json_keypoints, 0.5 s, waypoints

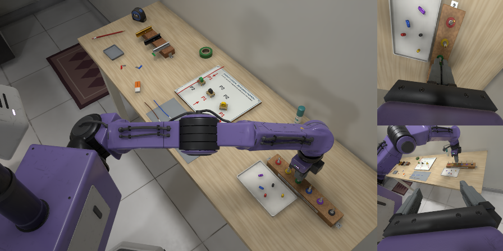R 401 -70 354, 18 88 -45, 95 -27 -17, 94. L 641 348 76, 0 0 -100, 65 76 0, 7. Camera 448 -180 1014, -16 58 -80, 98 16 -8
{"right": {"points": [380.2, -175.7, 407.6, 347.3, -54.7, 363.7, 455.2, -86.1, 344.5]}, "left": {"points": [641.0, 348.5, 195.8, 650.3, 358.7, 75.9, 632.7, 338.2, 75.8]}}

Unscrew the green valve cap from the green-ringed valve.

{"right": {"points": [380.0, -175.8, 407.7, 347.1, -54.8, 363.8, 455.1, -86.1, 344.6]}, "left": {"points": [641.7, 347.8, 196.7, 636.7, 356.9, 76.8, 646.7, 339.6, 76.7]}}
